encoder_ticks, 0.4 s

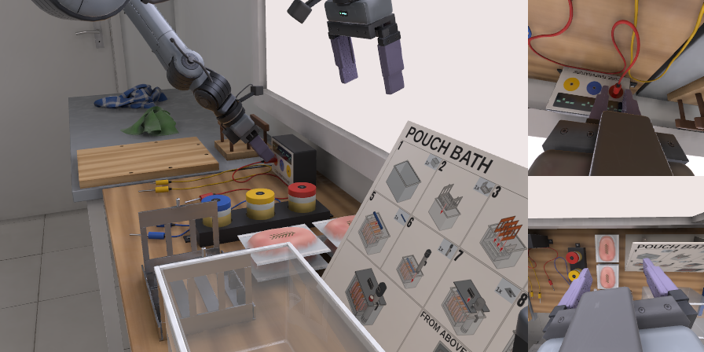R joints -32 4 -4 134 1 -86 4, 306 -235 1128, 28 0 -96, 0 -100 0, 94. L joints 10 37 -73 70 15 -21 -120, 392 246 862, 59 -12 -80, 19 98 -1, 28. Torso joints 747. Base. Camera -232 -859 1274, 46 82 -35, 87 -50 -2
1688,2095,2004,3567,2065,1073,2095,94,2163,2469,1222,2850,2214,1809,685,28,747,0,0,2048

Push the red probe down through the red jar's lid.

1689,2095,2003,3567,2065,1073,2096,94,2060,2502,1338,2980,2217,1736,924,28,747,0,0,2048
